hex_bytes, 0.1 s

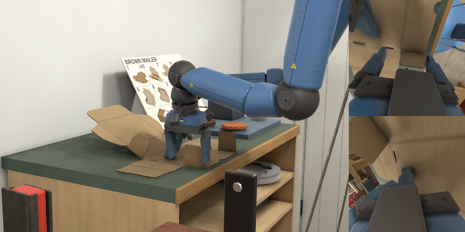R -9 356 1417, -31 81 -51, 40 59 70, 0. L 41 336 1336, 9 98 16, 86 0 -51, 93. Base. Camera 371, 0 17 99, 100 -1 0

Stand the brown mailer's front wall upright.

800800800800800800FFF8057F67FE8058007F201C800800800
